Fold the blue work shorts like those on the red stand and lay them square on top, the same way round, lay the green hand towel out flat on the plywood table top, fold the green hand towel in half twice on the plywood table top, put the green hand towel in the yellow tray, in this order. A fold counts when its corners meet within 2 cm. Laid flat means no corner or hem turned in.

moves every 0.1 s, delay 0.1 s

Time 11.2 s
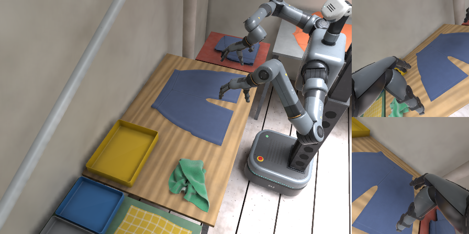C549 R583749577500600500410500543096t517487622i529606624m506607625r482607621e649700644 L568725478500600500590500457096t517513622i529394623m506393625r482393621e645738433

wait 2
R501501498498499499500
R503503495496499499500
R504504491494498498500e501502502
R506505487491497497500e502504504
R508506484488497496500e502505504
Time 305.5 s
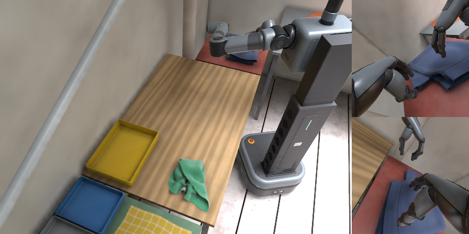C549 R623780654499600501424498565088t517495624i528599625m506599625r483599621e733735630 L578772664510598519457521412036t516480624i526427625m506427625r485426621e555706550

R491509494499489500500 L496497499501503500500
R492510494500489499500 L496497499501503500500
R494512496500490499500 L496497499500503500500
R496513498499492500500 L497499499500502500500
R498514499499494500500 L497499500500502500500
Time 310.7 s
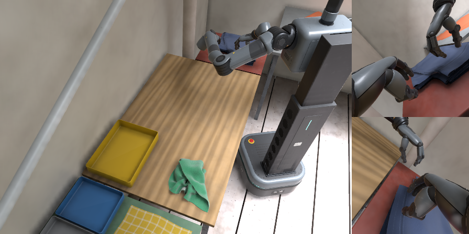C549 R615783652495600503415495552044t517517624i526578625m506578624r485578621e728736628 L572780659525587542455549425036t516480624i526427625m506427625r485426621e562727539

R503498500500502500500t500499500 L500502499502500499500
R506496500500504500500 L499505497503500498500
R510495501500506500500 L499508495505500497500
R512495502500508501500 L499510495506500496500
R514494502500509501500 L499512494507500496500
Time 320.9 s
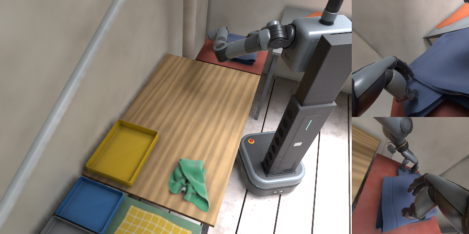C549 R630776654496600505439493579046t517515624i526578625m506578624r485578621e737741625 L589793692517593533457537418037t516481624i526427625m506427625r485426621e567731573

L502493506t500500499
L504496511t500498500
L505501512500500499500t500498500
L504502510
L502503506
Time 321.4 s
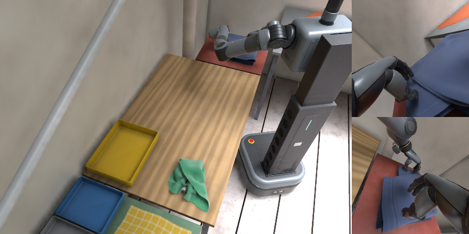C549 R630776654496600505438493579046t517515624i526578625m506578624r485578621e737741625 L590791696517593534458538418037t516481624i526427625m506427625r485426621e568732576

L501505502
L500504500
hold
hold
Lt501499500
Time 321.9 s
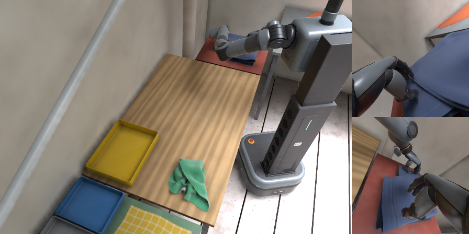C549 R630776654496600505438493579046t517515624i526578625m506578624r485578621e737741625 L591793698517593534458538418037t516480624i526427625m506427625r485426621e569733577

L500501500
hold
L501502500
hold
L500502500
L500502500
hold
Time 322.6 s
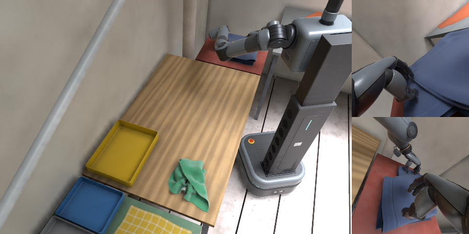C549 R630776654496600505438493579046t517515624i526578625m506578624r485578621e737741625 L591793698517593534458538418035t517479624i526427625m506427625r485426621e570733578

L501502501t500501500
hold
hold
L500503500t499501500
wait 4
L500499501
L500498501
L501495501
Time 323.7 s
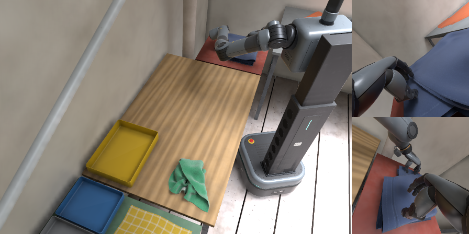C549 R630776654496600505438493579046t517515624i526578625m506578624r485578621e737741625 L591793698517593534458538417036t517480624i526427625m506427625r485426621e570733578

L500492499
L498492497
L495495495
L493497494500501500500
L491499493
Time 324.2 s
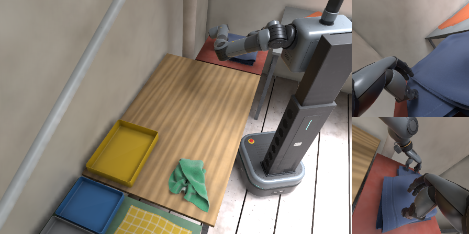C549 R630776654496600505439493579046t517515624i526578625m506578624r485578621e737741625 L590790697517592534458538418037t516480624i526427625m506427625r485426621e568732576

L491499493t501500500
L492499493
L492500493
L491500493
L491500493
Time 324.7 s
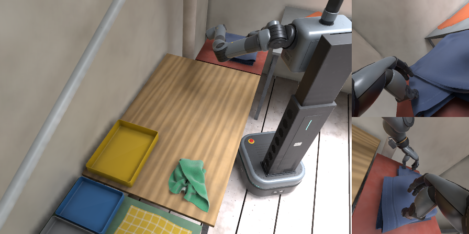C549 R630776654496600505438493579046t517515624i526578625m506578624r485578621e737741625 L585790693517593534457538418037t517480624i526427625m506427625r485426621e567731573

L492501493
L492503493
L493504494
L496507496
L499508499
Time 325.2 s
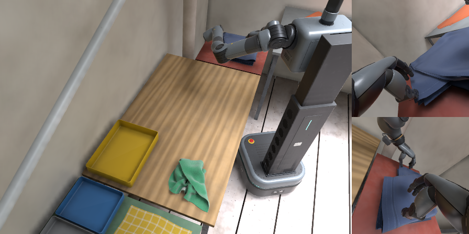C549 R630776654496600505438493579046t517515624i526578625m506578624r485578621e737741625 L580791690517593534457538418037t517480624i526427625m506427625r485426621e566731570

L500507500
L500505500
hold
Lt499500500
hold
hold
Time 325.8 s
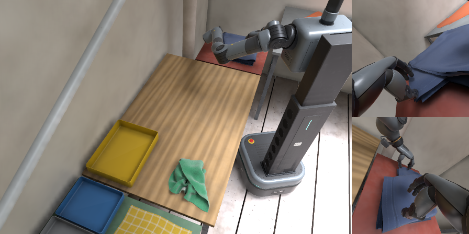C549 R630776654496600505438493579046t517515624i526578625m506578624r485578621e737741625 L580794689517593533457538418035t517479623i526427625m506427625r485426621e567732570

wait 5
Lt500502501
hold
L500501501
L501502501t500502500
L502502501
L503502501
L503501502
L504501502t501501500
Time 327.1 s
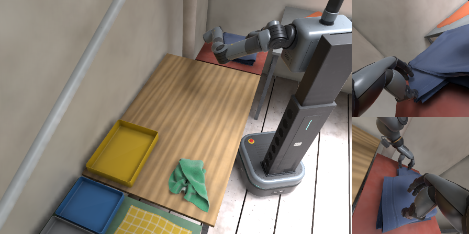C549 R630776654496600505438493579046t517515624i526578625m506578624r485578621e737741625 L581794690517593533457538418037t516480624i526427625m506427625r485426621e567732571

L504501502
L504501501
L504501501500500500500t501500500
L504501501t502499500
L503501501
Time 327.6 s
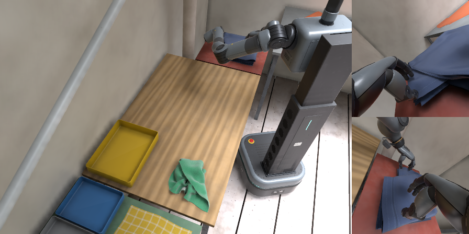C549 R630776654496600505438493579046t517515624i526578625m506578624r485578621e737741625 L582794690517593533457537418037t516481624i526427625m506427625r485426621e567732571

hold
L502501501
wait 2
Lt501499500
hold
L501498500
L502496500
L502493501
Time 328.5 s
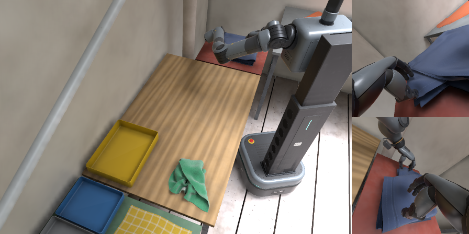C549 R630776654496600505438493579046t517515624i526578625m506578624r485578621e737741625 L583794690517593533457537418036t517480624i526427625m506427625r485426621e567732571

L501490500500499500500
L500488499t499500500e494491497
L500488498e494491497
L498488497e495492496
L497489495
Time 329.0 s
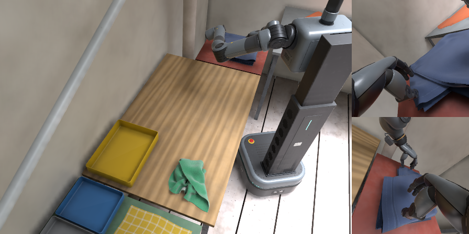C549 R630776654496600505439493579046t517515624i526578625m506578624r485578621e737741625 L583789690517593533458537417036t517479624i526427625m506427625r485426621e565729570

L495491494
L495492493
L494493493
L495494493
L496496495
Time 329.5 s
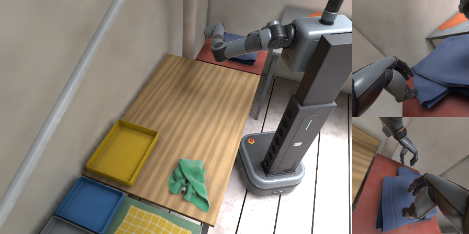C549 R630776654496600505438493579046t517515624i526578625m506578624r485578621e737741625 L580784687517593533458537417036t517479624i526427625m506427625r485426621e562726566

L497498497
L498499498
hold
hold
hold
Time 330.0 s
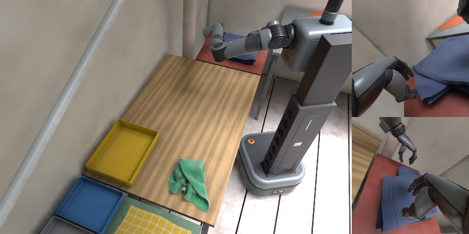C549 R630776654496600505438493579046t517515624i526578625m506578624r485578621e737741625 L579783685517593533458537417036t517479624i526427625m506427625r485426621e561725564

L501500501
L501501502
L501503503
L501504504
L502504504
L502504504
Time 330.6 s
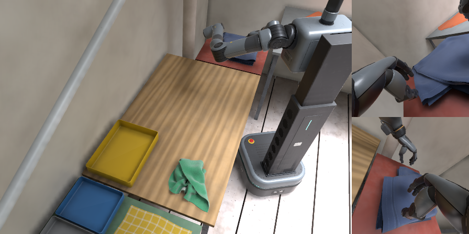C549 R630776654496600505438493579046t517515624i526578625m506578624r485578621e737741625 L579784687517593533458537417036t517479624i526427625m506427625r485426621e562726566

L502505503
L501505503
L501505504
L502505504500501500500
L502506502
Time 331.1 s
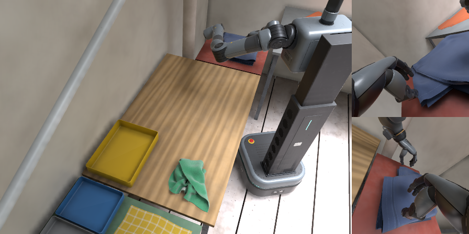C549 R630776654496600505438493579046t517515624i526578625m506578624r485578621e737741625 L580787689517593533458537417036t517479624i526427625m506427625r485426621e564728568

L501506501
L501506501
L500506501
L500507500
L500506500
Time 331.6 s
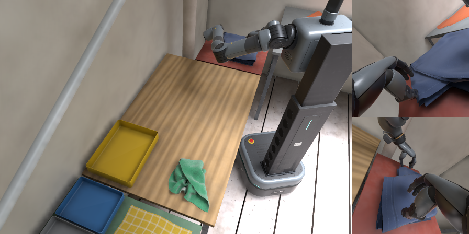C549 R630776654496600505438493579046t517515624i526578625m506578624r485578621e737741625 L581790690517593533457537418036t517479624i526427625m506427625r485426621e565730570

L500506500
L501506500
L502505501
L504503502
L505500503
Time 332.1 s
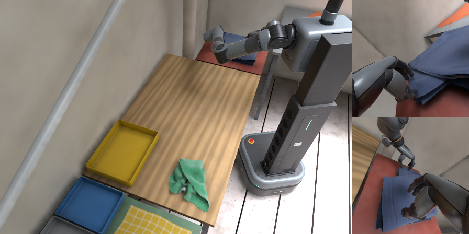C549 R630776654496600505438493579046t517515624i526578625m506578624r485578621e737741625 L581793690517593533457537418036t517479624i526427625m506427625r485426621e566732570

L506500503
L507500503
L507499502
L506499502
L505500502
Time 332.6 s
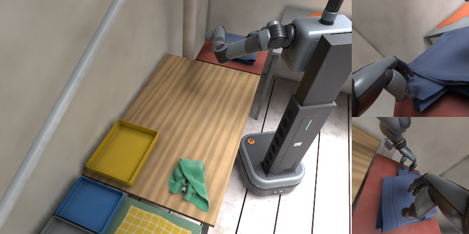C549 R630776654496600505438493579046t517515624i526578625m506578624r485578621e737741625 L585793691517593533457537418036t517479624i526427625m506427625r485426621e567732572

L504500501
L503500500
hold
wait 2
L499499500
L497499499
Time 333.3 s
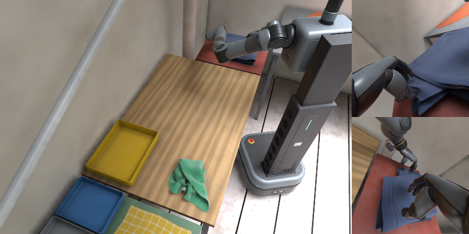C549 R630776654496600505438493579046t517515624i526578625m506578624r485578621e737741625 L586793692517593533457537418036t517479624i526427625m506427625r485426621e567732572

L496499499501500500500
L496498499
L497496499
L498493499
L499491499e495493498
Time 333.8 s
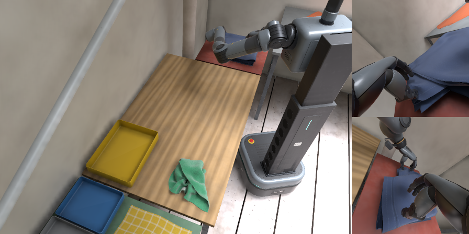C549 R630776654496600505438493579046t517515624i526578625m506578624r485578621e737741625 L584792691517593534457538418036t517479624i526427625m506427625r485426621e567732571

L499490499e494492500
L499491499
L498493498
L498493498
L497493497
